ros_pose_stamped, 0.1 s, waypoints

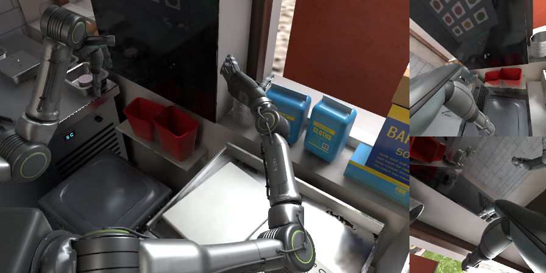R 802 -552 1218, 95 -30 6, 29 95 12, 114, tips 18 -12 147, 25 123 148, 5 124 149, -15 124 145, -33 123 123. L 700 -118 1270, 0 0 -100, -100 0 0, 114, tips 18 13 147, 25 -124 148, 5 -124 149, -15 -125 145, -33 -123 122. Camera -159 -423 1884, 71 1 -70, 1 -100 -1
right_pose: {position: {x: 0.8017, y: -0.5517, z: 1.2183}, orientation: {x: 0.144, y: 0.670, z: -0.069, w: 0.725}}
right_gripper: {position: 0.1142}
right_thumb: {thumb_x: 0.0178, thumb_y: -0.0116, thumb_z: 0.1470}
right_index: {index_x: 0.0251, index_y: 0.1231, index_z: 0.1484}
right_middle: {middle_x: 0.0047, middle_y: 0.1238, middle_z: 0.1491}
right_ring: {ring_x: -0.0149, ring_y: 0.1241, ring_z: 0.1447}
right_little: {little_x: -0.0334, little_y: 0.1226, little_z: 0.1226}
left_pose: {position: {x: 0.7001, y: -0.1179, z: 1.2699}, orientation: {x: -0.707, y: 0.707, z: 0.002, w: 0.000}}
left_gripper: {position: 0.1142}
left_thumb: {thumb_x: 0.0179, thumb_y: 0.0126, thumb_z: 0.1470}
left_index: {index_x: 0.0251, index_y: -0.1241, index_z: 0.1484}
left_middle: {middle_x: 0.0048, middle_y: -0.1245, middle_z: 0.1491}
left_ring: {ring_x: -0.0149, ring_y: -0.1253, ring_z: 0.1447}
left_little: {little_x: -0.0334, little_y: -0.1230, little_z: 0.1224}

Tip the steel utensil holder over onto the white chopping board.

right_pose: {position: {x: 0.8185, y: -0.5347, z: 1.1761}, orientation: {x: 0.126, y: 0.686, z: -0.088, w: 0.711}}
right_thumb: {thumb_x: 0.0177, thumb_y: -0.0126, thumb_z: 0.1470}
right_index: {index_x: 0.0251, index_y: 0.1241, index_z: 0.1484}
right_middle: {middle_x: 0.0047, middle_y: 0.1246, middle_z: 0.1491}
right_ring: {ring_x: -0.0149, ring_y: 0.1251, ring_z: 0.1447}
right_little: {little_x: -0.0334, little_y: 0.1229, little_z: 0.1224}
left_pose: {position: {x: 0.6996, y: -0.1175, z: 1.2703}, orientation: {x: -0.707, y: 0.707, z: 0.001, w: 0.000}}
